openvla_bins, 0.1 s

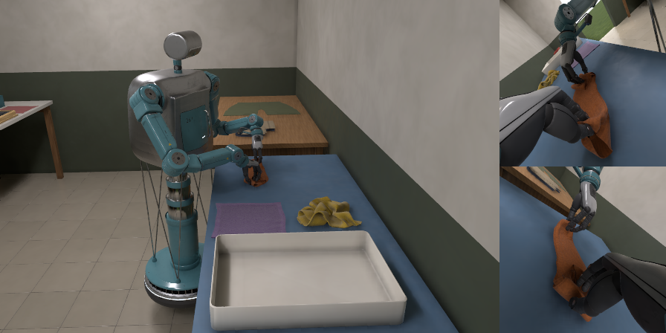R 14 66 1930, 12 88 46, 70 -41 59, 23, tips 16 26 124, 21 64 125, 4 63 124. L 37 -27 2104, 2 95 31, -15 -30 94, 0, tips 15 -36 125, 21 -51 126, 2 -49 125. Base. Camera 791, -2 -93 -37

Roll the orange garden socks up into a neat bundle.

129 128 129 128 128 128 41 128 128 128 128 127 128 128 128 128 128 128 128 128 128 128 0 128 128 128 128 128 128 128 128 128 128 128 128
